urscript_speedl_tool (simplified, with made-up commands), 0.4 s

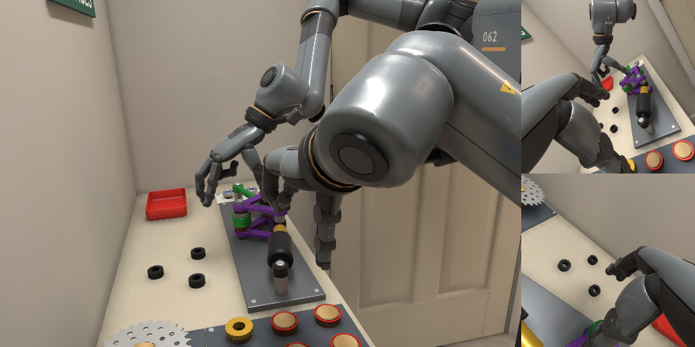R -63 267 693, -1 100 -1, -97 -1 -23, 96, tips 17 -12 122, 29 102 125, 6 106 124, -13 40 66. L 37 203 427, -12 94 31, 35 34 -87, 96, tips 17 13 122, 29 -106 123, 6 -107 125, -13 -40 67. Base. Camera 395, -2 31 95, 100 5 0

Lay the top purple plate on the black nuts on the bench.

right: speedl(in_tool([-0.091, -0.098, 0.007, -0.01, 0.00, -0.03]), a=5)
right: rq_move(0)
right: set_thumb([0.000, 0.000, 0.000])
right: set_index([0.001, 0.004, -0.001])
right: set_middle([0.000, 0.000, 0.000])
right: set_ring([0.000, 0.000, 0.000])
left: speedl(in_tool([0.000, 0.000, 0.000, 0.00, 0.00, 0.00]), a=5)
left: rq_move(0)
left: set_thumb([0.000, 0.000, 0.000])
left: set_index([0.000, 0.000, 0.000])
left: set_middle([0.000, 0.000, 0.000])
left: set_ring([0.000, 0.000, 0.000])
set_base([0.000, 0.000, 0.000])
